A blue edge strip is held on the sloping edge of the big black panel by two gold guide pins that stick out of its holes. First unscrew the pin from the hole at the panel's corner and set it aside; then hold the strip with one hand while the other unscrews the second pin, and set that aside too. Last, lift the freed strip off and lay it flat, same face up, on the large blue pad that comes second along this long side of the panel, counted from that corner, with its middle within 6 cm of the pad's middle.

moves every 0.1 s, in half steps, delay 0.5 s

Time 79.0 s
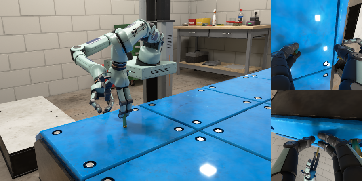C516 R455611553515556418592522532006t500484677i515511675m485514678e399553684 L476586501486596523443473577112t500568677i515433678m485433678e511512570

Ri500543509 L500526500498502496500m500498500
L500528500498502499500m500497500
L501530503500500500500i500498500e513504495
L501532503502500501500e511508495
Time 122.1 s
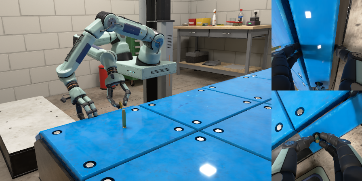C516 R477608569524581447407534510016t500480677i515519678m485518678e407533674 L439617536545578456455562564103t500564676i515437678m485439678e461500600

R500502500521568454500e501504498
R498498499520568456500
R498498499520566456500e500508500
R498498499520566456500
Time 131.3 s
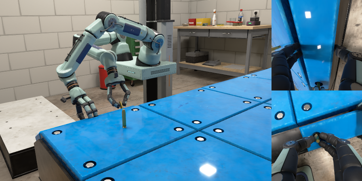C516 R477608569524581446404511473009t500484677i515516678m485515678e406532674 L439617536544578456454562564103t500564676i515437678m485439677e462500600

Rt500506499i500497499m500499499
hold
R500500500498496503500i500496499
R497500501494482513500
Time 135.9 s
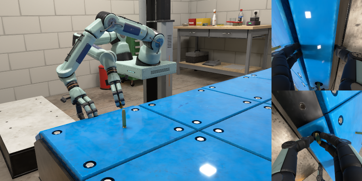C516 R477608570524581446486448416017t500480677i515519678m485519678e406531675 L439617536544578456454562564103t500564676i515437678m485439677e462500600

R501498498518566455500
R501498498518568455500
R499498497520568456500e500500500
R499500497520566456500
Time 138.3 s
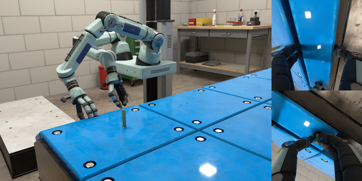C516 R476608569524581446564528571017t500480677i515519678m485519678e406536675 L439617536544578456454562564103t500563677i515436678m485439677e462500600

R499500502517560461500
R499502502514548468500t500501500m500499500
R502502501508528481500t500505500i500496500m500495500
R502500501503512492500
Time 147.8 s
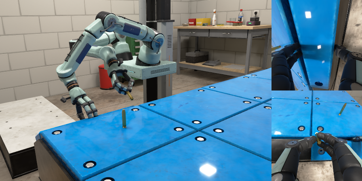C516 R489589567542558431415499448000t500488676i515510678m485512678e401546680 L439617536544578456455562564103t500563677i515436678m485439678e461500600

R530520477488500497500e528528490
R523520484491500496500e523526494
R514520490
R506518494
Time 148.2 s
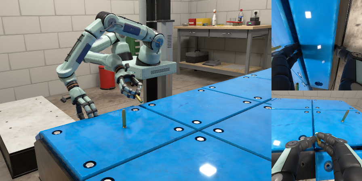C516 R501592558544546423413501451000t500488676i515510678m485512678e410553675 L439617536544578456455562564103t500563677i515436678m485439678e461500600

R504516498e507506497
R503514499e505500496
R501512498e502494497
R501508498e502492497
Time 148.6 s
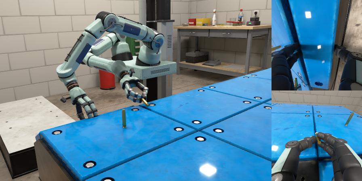C516 R507597554546539420413501451000t500488676i515510678m485512678e415558674 L439617536544578456455562564103t500563677i515436678m485439678e461500600

Re503494495
hold
hold
R498502499
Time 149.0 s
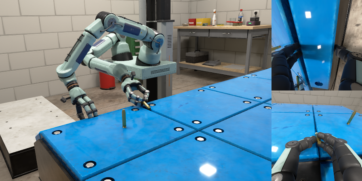C516 R507600553545538420413501451000t500488676i515510678m485512678e416558673 L439617536544578456455562564103t500563677i515436678m485439678e461500600

Rt500503498i500498499m500498499
Rt500496500i500505500m500504500
Rt500489500i500512500m500510500
Rt500488501i500513501m500511501
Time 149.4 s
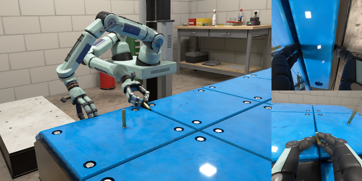C516 R508601553545538420413500451000t500488676i515510678m485512678e416557673 L439617536544578456455562564103t500563677i515436678m485439678e461500600

Ri500512500m500512501
Ri500509500m500512502
Rt500498500i500504500m500511502
R498504499i500500501
Rm500506502
Ri500498500
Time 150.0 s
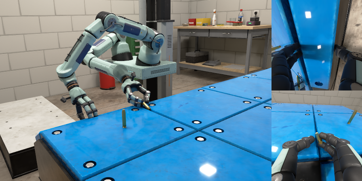C516 R508601553546538420413500451019t500478677i515520678m485517677e416557673 L439617536544578456455562564103t500563677i515436678m485439678e461500600

hold
Rm500503501
Rt500499500
R499504502t500496500i500504500m500506501 Lt500495500i500501500m500502500
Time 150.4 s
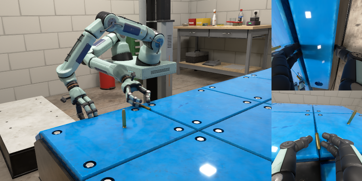C516 R508600553545538419413500451028t500475677i515525678m485525678e416557673 L439617536544578456455562564103t500563677i515436678m485439678e461500600

R498500503t500492500i500507500m500511501e497488498 Lt500501500i500499500m500500501
R494492506t500490500i500510500m500515500e492476497 Lm500499500
R493484507t500489500i500511500m500517500e489474498 Lm500499500
R488478514501502498500t500489500i500512500m500510499e482470502 Lt500499500i500498500m500499500
R485474519506504494500t500489500i500512500m500506500e477468506 L499498497i500497500m500498500
R478476522512506489500t500489500i500512500m500505500e471466512 L498500499t500497501i500498500m500497500
R473482525521510483500t500488500i500512500m500507500e469468513 L499502502
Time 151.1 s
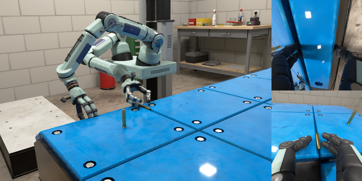C516 R507600553545538419413500451039t500470677i515528678m485532679e415555673 L439617536544578456455562564106t500566676i515436678m485438678e462500600

R466492530528514476500t500488500i500512500m500510500e468468515 L498502503t500495501i500501500
R460502531536520469500t500488500i500512500m500511500e466466518 L497502505t500494501
R457512531543526464500t500489500i500512500m500512500e469464518 L495504504t500493501
R453520534548530460500t500489500i500512500m500512500e472468517 L495504504t500492501
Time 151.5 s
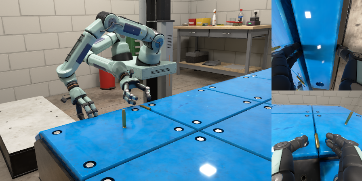C516 R504595557545539420412504453065t500456677i515542678m485545678e410549674 L439617536544578456454562564112t500570676i515434678m485437678e462500600

R452522535550534459500t500489499i500511499m500512499e476470515 L495502504
R451524534550536461500e478472514 L496504502500500500500t500492501
R452524535551538464500t500495500e481474514 L499504502502500501500
R453522534549540466500t500498500i500502500 L500502500503500502500
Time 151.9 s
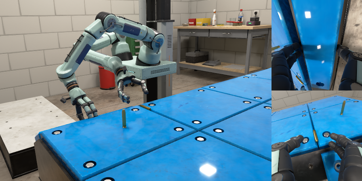C516 R496595563543548424410532469092t500442677i515556679m485556679e403543678 L438618537544578456454562564113t500570676i515434678m485435678e461501600

R457524529546538468500 L501502498504498505500t500492501
R463524523539536474500 L502502497506498506500
R472524517532530481500 L503500495506500506500t500493500
R481524511524522485500e501504498 L504500493506500506500t500493500
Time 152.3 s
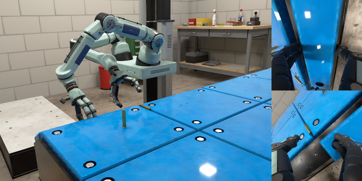C516 R486600571541562433422562509116t500430676i515568678m485569678e398538682 L436619538544578456455562564111t500568677i515435678m485435678e460502600

R488520507516514491500e500508500 L503502492507498504500
R494516501509508497500e506508494 L502500494507498504500
R499510497506504499500e505502496 L504498493504500505500
R502508497 L504500493504500505500
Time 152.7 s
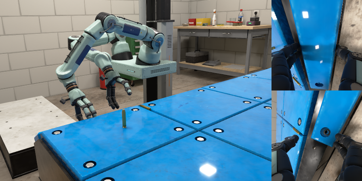C516 R477605577539573444445567549118t500429676i515570678m485570678e395534683 L436620539542581460452557566110t500567677i515435678m485435678e462501598

hold
R501500498 L504502493503498502500
hold
L504504493504500501500i500501501
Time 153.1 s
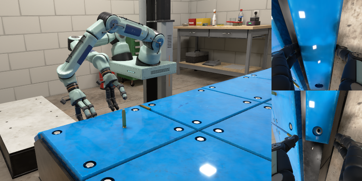C516 R474610578538577448454564561118t500429676i515570678m485570678e396536683 L436621539539585464450553569110t500567676i515434678m485435678e465500596

hold
Li500502501
hold
R502504497
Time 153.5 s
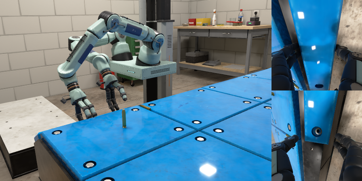C516 R475610578538577448455564562118t500429676i515570678m485570678e396536683 L436621539538585464449551569110t500567676i515434678m485435678e465500596

R504508493 Li500503501
R508516488
R509526482
R513532480 L506504494
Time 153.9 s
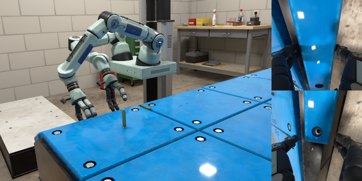C516 R475610578538577448455564562118t500429676i515570678m485570678e396536683 L436621539538585464449552569110t500567676i515434678m485435678e465500596

R513530480497498501500
R512528482 Li500504501
R510526485500500500500
R509524489
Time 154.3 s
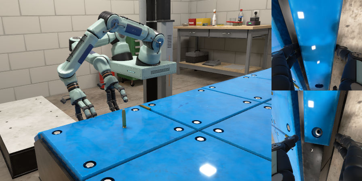C516 R476614575538577449455564562118t500429676i515570678m485570678e399539681 L436621539538585464449552569110t500567676i515434678m485435678e465500596

R507520490e513522495
R506516492e509518497
R503510492t500502500i500499500m500499500 Lt500494501
R502504497t500505500i500496500m500495500
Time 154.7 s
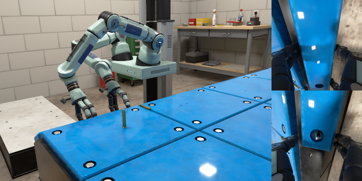C516 R479620571539576448454565561118t500429676i515570678m485570678e403543678 L436621539538585464449552569110t500567676i515434678m485435678e465500596

Rt500506500i500495500m500494500 Li500505502
Rt500504500i500494500m500494500
Ri500494500m500494500 Lt500494500
Rt500496500i500494500m500494500 Li500505501
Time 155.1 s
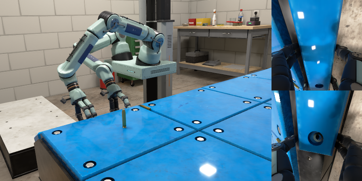C516 R480624570539576448454564561118t500429676i515570678m485570678e406546677 L436621539538585464449552569110t500567677i515434678m485435678e465500596

Ri500494500m500494500
Ri500494500m500494500
Rt500508501m500494501
Rt500522500i500486500m500485500
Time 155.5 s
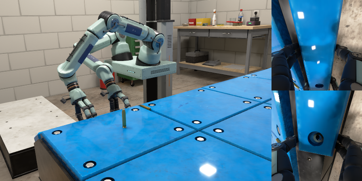C516 R480624569539576448454564561107t500434676i515563678m485563678e406546676 L436621539538585464449552569110t500567677i515435679m485435678e465500596

Rt500534498i500477499m500477499 Li500505500
Rt500534497i500473498m500473498
Rt500534497i500471498m500470497 L506504494
Lt500493501
R499496502i500473497 Lt500492501
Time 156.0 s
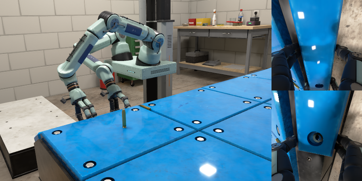C516 R480624570539576448454565561101t500435677i515559678m485558678e406547677 L436621539538585464449552569110t500567676i515435679m485435678e465500596

Rt500531497i500478498m500478498
Lt500490501
hold
hold
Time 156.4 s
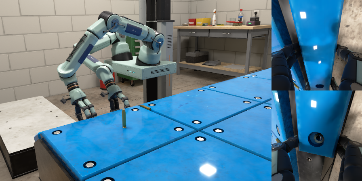C516 R481624569539576448455566560088t500441676i515552678m485551677e406547677 L436621539538586464449551569112t500569676i515435678m485435678e466500596

R499494502 Lt500489501i500506501
R496492502
R494488506504500501500
R493484507506498499500 Lt500489501
R490480508506498499500
R490478508506498499500
R489476509506498499500
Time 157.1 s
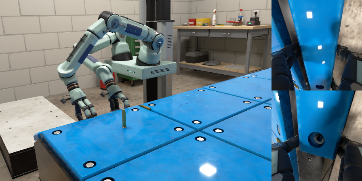C516 R481624569539575447455566560088t500440676i515551677m485551677e405547677 L436621539538586465449551569111t500568676i515435678m485435678e466500596

R489476509506498499500 Li500506502
R489476509506498499500
R489478509506498499500
R490480508506498499500 Lt500490500
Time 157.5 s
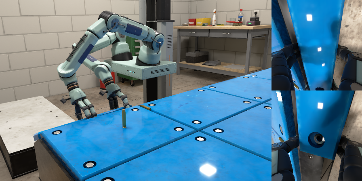C516 R479621571542575449455566560088t500440676i515551677m485551677e403546678 L436621539537586465449551569110t500568677i515435678m485435678e466500596

R491482506506498499500
R492486504
R494490506504498501500 Lt500493501
Li500505500
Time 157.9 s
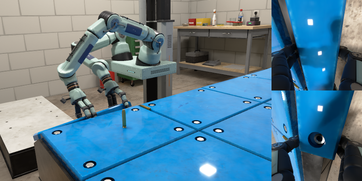C516 R478617572545575451456566561088t500440676i515551677m485551677e401545680 L436621539538586464449551569109t500566677i515435679m485435678e465500596

Lt500494501
Lt500494501
Lt500494501
Lt500497501i500504500m500502500
